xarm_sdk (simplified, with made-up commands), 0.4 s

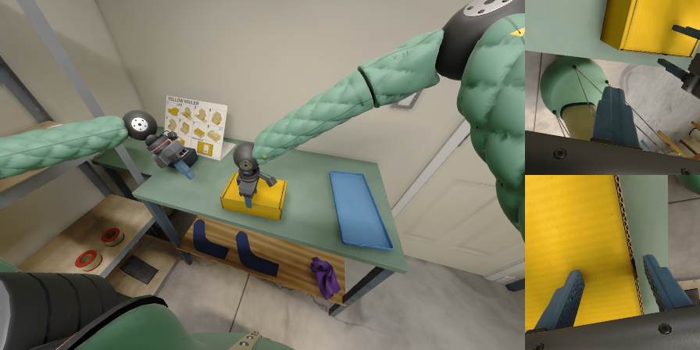R 562 205 926, 7 0 -100, -100 -6 -7, 63. L 508 413 1034, 3 -54 -84, 6 -84 54, 0. Base. Head 17 41. Camera 141 33 1450, 71 22 -67, 29 -96 0
right.set_servo_cartesian([561.6, 204.9, 926.0, -175.9, -0.3, -86.5])
right.set_gripper_position(484)
left.set_servo_cartesian([507.6, 413.1, 1034.2, 147.5, 0.1, 3.7])
left.set_gripper_position(0)
base.move(0.0, 0.0, 0.0)
head.move(17.1, 41.3)

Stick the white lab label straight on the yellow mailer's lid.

right.set_servo_cartesian([561.1, 204.1, 972.2, -176.1, 0.1, -86.5])
left.set_servo_cartesian([506.7, 412.0, 1035.1, 147.5, 0.0, 3.7])
left.set_gripper_position(3)
base.move(0.0, -0.1, 0.0)
